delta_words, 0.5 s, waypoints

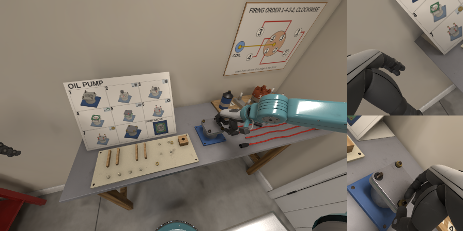R 225 418 339, 0 100 0, -44 0 90, 8, tips 17 30 106, 18 64 108, 6 43 74. L -473 329 116, 0 100 0, 25 0 -97, 96, tips 15 12 123, 21 -106 124, 4 -106 125. Base. Head -14 44. Camera 479, 0 70 71, 100 0 0

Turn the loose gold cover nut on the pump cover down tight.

R left 1 away 2 ccw 45 close 1t500500500i500500500m500500500 L right 0
